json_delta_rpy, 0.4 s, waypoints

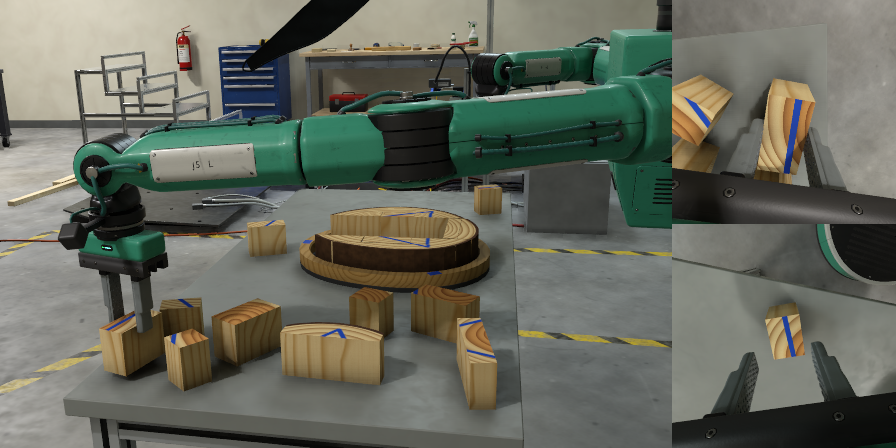R 378 -356 107, 1 0 -100, -43 90 0, 51. L 768 536 62, -1 0 -100, 98 -21 -1, 38. Camera 243 1321 441, 28 -92 -27, -96 -28 -3

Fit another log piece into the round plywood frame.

{"right": {"position": {"x": -0.6, "y": -0.1, "z": 0.3}}, "left": {"position": {"x": -9.9, "y": -16.7, "z": 72.6}, "rotation": {"roll": 0.5, "pitch": 0.5, "yaw": 0.6}, "grip": 0.26}}
